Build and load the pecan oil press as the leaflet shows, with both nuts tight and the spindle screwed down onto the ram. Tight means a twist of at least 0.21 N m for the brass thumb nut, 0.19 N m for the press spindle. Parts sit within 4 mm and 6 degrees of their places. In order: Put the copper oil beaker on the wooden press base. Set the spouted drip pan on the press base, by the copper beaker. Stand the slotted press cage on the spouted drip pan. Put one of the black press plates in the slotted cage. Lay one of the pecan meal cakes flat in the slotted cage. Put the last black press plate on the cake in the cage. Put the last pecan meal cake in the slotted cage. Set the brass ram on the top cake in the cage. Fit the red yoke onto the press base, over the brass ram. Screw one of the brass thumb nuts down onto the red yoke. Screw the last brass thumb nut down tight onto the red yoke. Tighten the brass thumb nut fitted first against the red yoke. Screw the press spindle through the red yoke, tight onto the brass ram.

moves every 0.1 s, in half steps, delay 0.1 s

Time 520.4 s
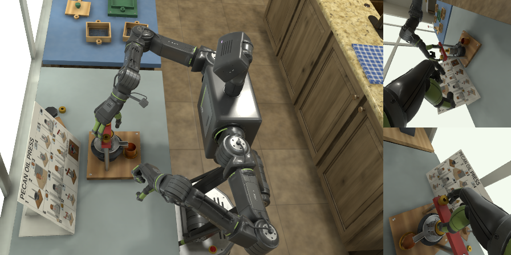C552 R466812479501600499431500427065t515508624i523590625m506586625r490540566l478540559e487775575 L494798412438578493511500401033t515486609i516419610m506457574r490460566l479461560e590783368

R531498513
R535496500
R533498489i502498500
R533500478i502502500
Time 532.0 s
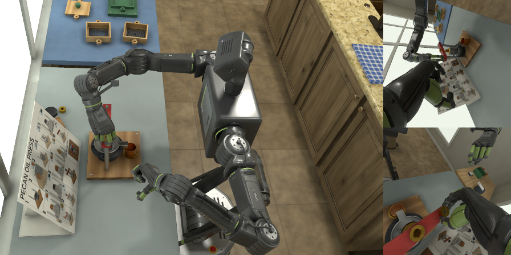C552 R464812469501600500557500418024t515525624i524565626m506565625r490540566l479539560e484784549 L495798412438578493511500401033t515486609i516419610m506457574r490460566l479461560e591783368

R501500504500552500500t502523493i498491497m499490496l501500497
R503498504498556500500t502522493i498490497m499490496r500500497
R502498502498556500500t503520494r500500497l501501497
R502498502500552500500t503519494m500491496e501484534
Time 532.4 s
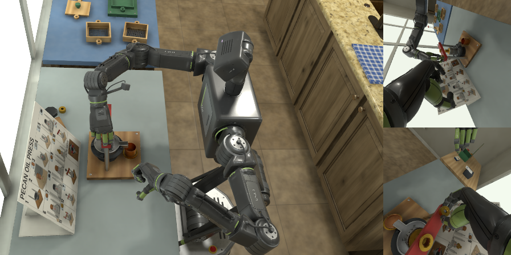C552 R464812469501600500519500402021t515528624i524565625m506564625r491540562l480539556e484784559 L495798413438578493511500401033t515486609i516419610m506457574r490460566l479461560e591783368

R502498502500550500500r499500497l500500498
R502498502500550500500r499500497l500500498
R502498502500550500500
R502498502500550500500r500501497l500501498
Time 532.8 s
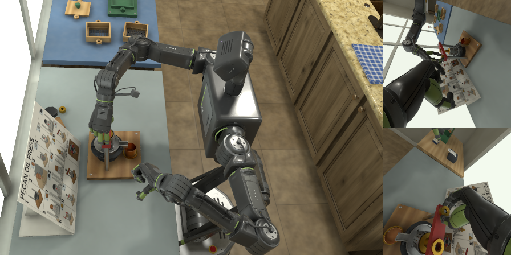C552 R464812469501600500482500402021t515528624i523565625m506563625r490540559l479540554e484779565 L495798413438578493511500401033t515486609i516419610m506457574r490460566l479461560e591783368

R500498502498550500500l500501498
R500498502500550500500t503521493i499490496
R502498502500550500500t502520494i499490497m500492497r500501499l500501499
R502496502500550500500e502470489
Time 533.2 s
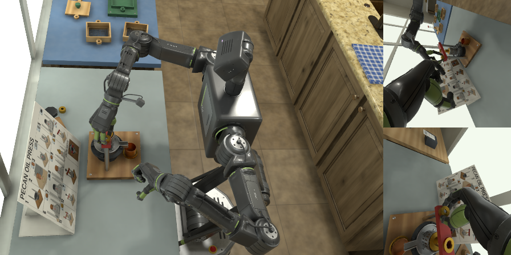C552 R464812469501600500447500415021t515528624i524564625m506563625r490541557l478541552e485775566 L495798413438578493511500401033t515486609i516419610m506457574r490460566l479461560e591783368

R502496502500550500500i498491497r500501499l500501499
R500496502500550500500t505523493i498490497m500490496r500501499
R500496502500550500500t506526491i497488496m500488495
R500496502500550500500t508529489i497487495m499486494
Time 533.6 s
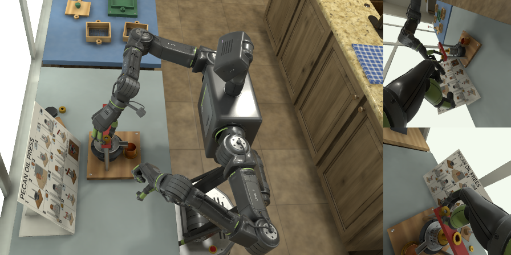C552 R464812469501600500420501440020t511528624i524564625m507564625r490542556l478542551e485770562 L495798412438578493511500401033t515486609i516419610m506457574r490460566l479461560e591783368

R502496502500550500500t510529489m499487494r499501500
R500496502500550502500
R500496502500552502500t513528489i498488496e505478457
R502496502500552500500
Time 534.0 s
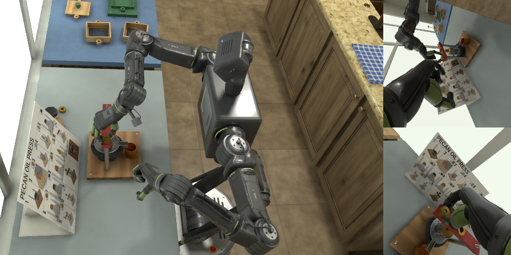C552 R464812469501600500403500474018t507529623i524563624m506562624r489543556l478542551e486767554 L495798413438578493511500401033t515486609i516419610m506457574r490460566l479461560e590783368

R502496500500544500500t516528489
R502496500500530500500
R502496500500520500500t518528489i497487495
R502496500500518500500
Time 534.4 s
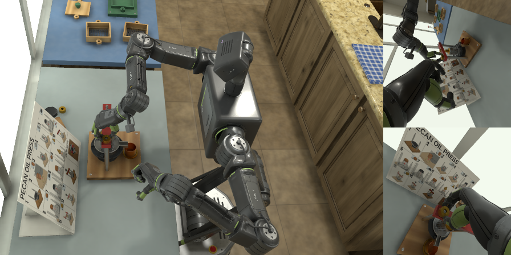C552 R464812469500600500400500498018t507529623i524563624m506562624r489543556l478542551e486765548 L495798413438578493511500401033t515486609i516419610m506457574r490460566l479461560e590784368

R502494500500518498500t520528489
R502498502500500500500
Rt521529488
hold
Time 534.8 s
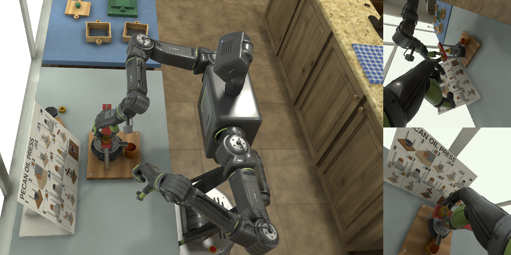C552 R464812470500600501400500501017t510529623i524564625m506560623r489543556l478542551e486765548 L495798413438578493511500401033t515486609i516419610m506457574r490460566l479461560e590784368

Rt519529488i497485495m499492497
hold
Rt514527490m500496498
Rt508513497i499492498m500499500
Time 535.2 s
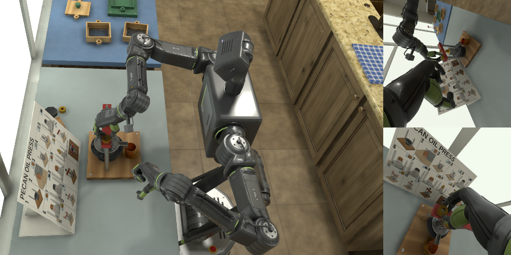C552 R464812471500600501400500501016t512530623i523565625m505557622r489543556l478542551e486765547 L495798413438578493511500401033t515486609i516419610m506457574r490460566l479461560e590784368

R501500492t500499500i501500500m501501500
Rt500498500i501502500m500504500
Rt501496500i500505500m500506501
Rt503490500i500512500m500516501r500499502l500499502
R504498497t506487500i500511500m501520501r500498504l500499503
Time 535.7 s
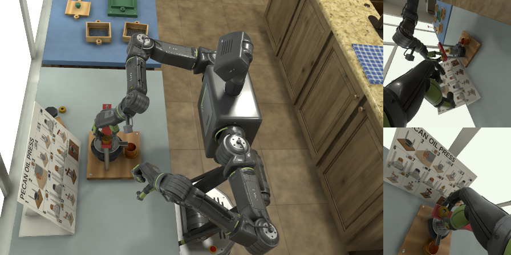C552 R464812469500600500400500501026t510524624i523568625m505562623r489543556l478542551e486765547 L495798412438578493511500401033t515486609i516419610m506457574r490460566l479461560e591784368

R505486503m501515501r500498507l501497504
R505468505t502497500m500505501l501499505
R498452512500496500500t500501501m500500501
R489440522500490500500r500500502l500500503
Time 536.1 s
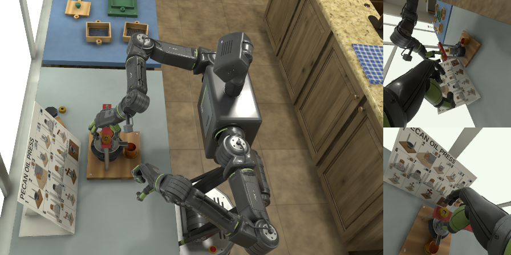C552 R464808469500600500400500500049t515514624i524578625m506579625r490541563l478539556e487763548 L495798412438578493511500401033t515486609i516419610m506457574r490460566l479461560e590784368

R472454541500486500500r500500502
R454488564500486498500l500500502
R443520576498488498500r500500501e496522578
R442536578498490500500l501500501e500526577
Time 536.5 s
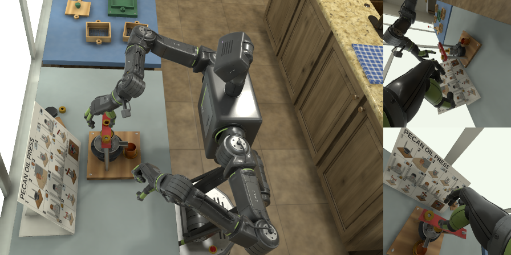C552 R456802479501600500400501491048t515515625i524578625m506579625r490541565l478539559e487763562 L495798412438578493511500401033t515486609i516419610m506457574r490460566l479461560e590784368

R445542574500490500500
R447546571500490500500
R447546571500490500500
R447546573500490500500
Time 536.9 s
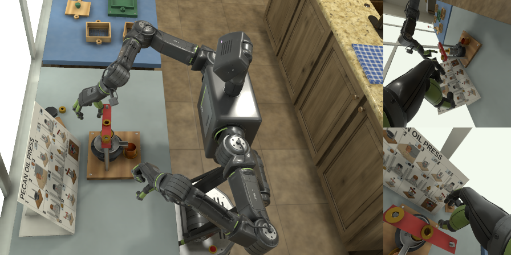C552 R443812495501600500401501483048t515515625i524578625m506579625r490541566l479539560e488771576 L495798413438578493511500401033t515486609i516419610m506457574r490460566l479461560e590784368

R447546573500490502500
R447546573498490502500
R447548573498490500500e515530544
R445546574500492500500e514524534
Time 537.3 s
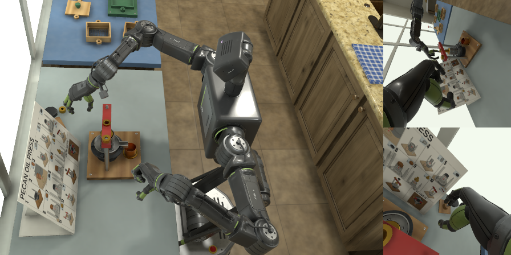C552 R431823511500600499403500475048t515515625i524578625m506579625r490541566l479539560e491779587 L495798413438578493511500401033t515486609i516419610m506457574r490460566l479461560e591784368

R445546572500492500500e513526528
R447546571500490500500e510530523
R449546571500490502500e509528517
R449552571498490502500e506528511
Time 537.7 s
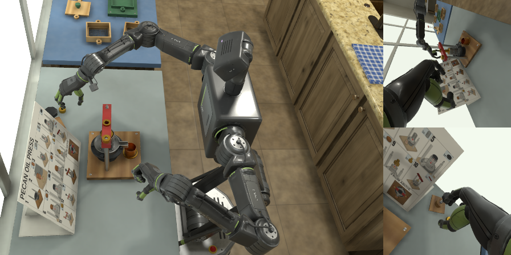C552 R418833526501600500405501468048t515515625i524578625m506579625r490541566l479539560e493785592 L495798413438578493511500401033t515486609i516419610m506457574r490460566l479461560e591784368

R452558566498490500500
R455566560500490500500
R463572548500490502500
R473580537500488502500
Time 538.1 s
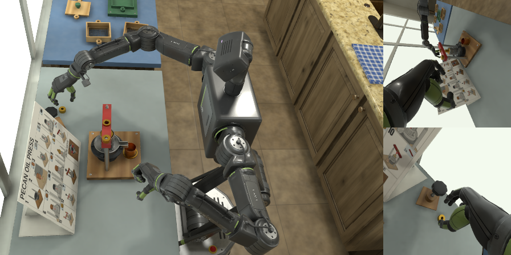C552 R407847540501600499408500461048t515515625i524578625m506579625r490541566l479539560e493793591 L495798413438578493511500401033t515486609i516419610m506457574r490460566l479461560e591784368

R485572523500490500500
R496556511500492500500
R501532504
R502512502
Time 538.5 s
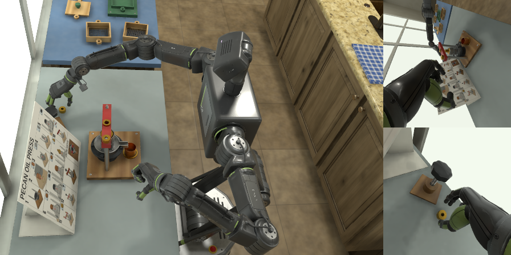C552 R404862544501600499411501455048t515515625i524578625m506579625r490541566l479539560e493800588 L495798413438578493511500401033t515486609i516419610m506457574r490460566l479461560e591784368

R502500500500500502500
hold
Rt500501499m500499500
R501506506t500505499i500496500m500495500
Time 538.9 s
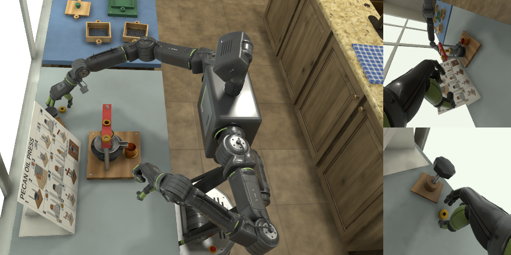C552 R404863544501600499411500455048t515515625i524578625m506579625r490541566l479539560e493800588 L495798413438578493511500401033t515486609i516419610m506457574r490460566l479461560e591784368

R500520512t500505500
R502522510i500496500m500495500
R503510506t500504500i500496500m500495500
Rt500504500m500495500
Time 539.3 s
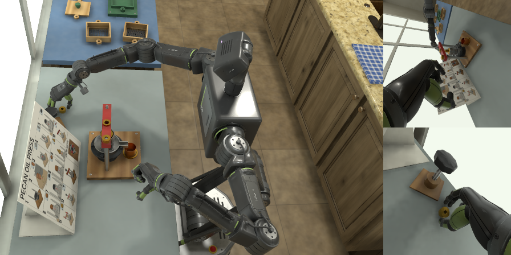C552 R404867545501600499411500455038t515520624i524573625m506573625r490541566l479539560e493802588 L495798413438578493511500401033t515486609i516419610m506457574r490460566l479461560e591784368

Rt500504500i500497500m500495500
Rt500503500i500497500m500495500
Rt500504500i500497500m500495500
Rt500504500i500497500m500495500
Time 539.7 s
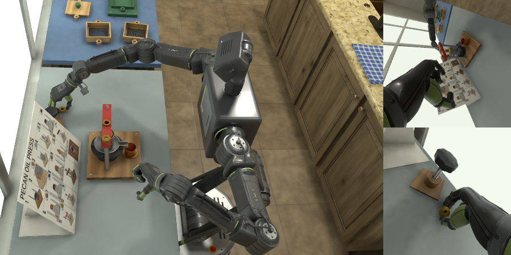C552 R404867545501600499411500455028t515524624i524569625m506566625r490541566l479539560e493802588 L495798413438578493511500401033t515486609i516419610m506457574r490460566l479461560e591784368

Rt500499500i500497500m500501500
Ri500497501m500501500
Ri500497501
Ri500495500
